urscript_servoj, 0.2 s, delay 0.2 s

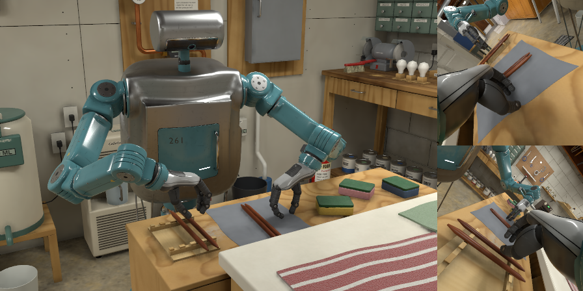R joints 61 27 -34 92 95 -87 -53, 507 -78 73, -4 30 -95, -16 94 30, 18, tips 15 30 124, 21 63 125, 4 63 125. L joints 49 45 -30 110 83 -84 -40, 473 190 15, 0 -1 -100, -13 99 -1, 26, tips 15 -27 124, 21 -69 126, 4 -67 125. Torso joints 185. Base. Camera 1499 -328 560, -91 29 -30, 30 95 -1
servoj([1.0724, 0.4653, -0.5909, 1.6049, 1.6641, -1.5212, -0.9284]) # right
rq_move(207) # right
set_thumb([0.015, 0.030, 0.124]) # right
set_index([0.021, 0.063, 0.125]) # right
set_middle([0.004, 0.063, 0.125]) # right
servoj([0.8487, 0.7855, -0.5297, 1.9264, 1.4566, -1.4683, -0.6926]) # left
rq_move(186) # left
set_thumb([0.015, -0.027, 0.124]) # left
set_index([0.021, -0.069, 0.126]) # left
set_middle([0.004, -0.067, 0.125]) # left
set_torso([0.185])
set_base([0.000, 0.000, 0.0000])

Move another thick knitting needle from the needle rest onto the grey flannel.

servoj([1.0472, 0.5153, -0.5665, 1.5796, 1.6942, -1.5540, -0.9912]) # right
rq_move(206) # right
set_thumb([0.015, 0.029, 0.124]) # right
set_index([0.021, 0.062, 0.125]) # right
set_middle([0.004, 0.062, 0.125]) # right
servoj([0.8462, 0.7860, -0.5330, 1.9241, 1.4522, -1.4693, -0.6950]) # left
rq_move(184) # left
set_thumb([0.015, -0.026, 0.124]) # left
set_index([0.021, -0.068, 0.126]) # left
set_middle([0.004, -0.068, 0.125]) # left
